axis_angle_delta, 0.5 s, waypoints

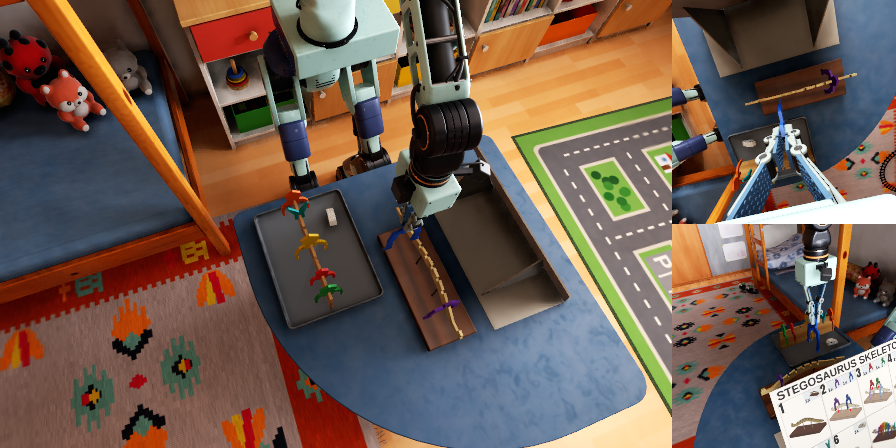R 577 -31 259, 0 0 -100, 100 0 0, 5. Base. Camera 824 -275 949, -38 15 -91, 35 94 0

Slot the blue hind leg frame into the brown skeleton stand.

position: 1.2 4.8 -6.9; rotation: 0.06 -0.66 -0.75 0.5; gripper: 0.1
